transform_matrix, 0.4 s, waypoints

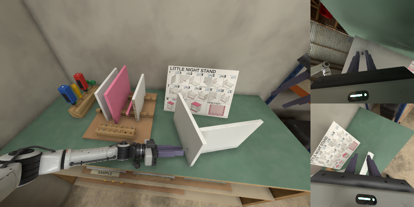R 460 -363 358, 46 -14 -88, -82 -45 -36, 36. L 398 -83 59, 17 -97 -14, 84 22 -50, 22. Base. Head 6 43. Camera 152 8 587, 72 7 -69, 10 -100 0
right matrix: 0.346 -0.815 0.464 0.460 -0.882 -0.452 -0.135 -0.363 0.320 -0.362 -0.876 0.358; gripper: 0.036
left matrix: -0.522 0.835 0.174 0.398 0.029 0.221 -0.975 -0.083 -0.853 -0.503 -0.140 0.059; gripper: 0.022
base: 0.000 0.000 0.000
head: 0.100 0.758

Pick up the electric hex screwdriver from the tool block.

left matrix: -0.522 0.838 0.162 0.393 0.041 0.214 -0.976 -0.055 -0.852 -0.503 -0.145 0.062; gripper: 0.062
head: 0.097 0.757
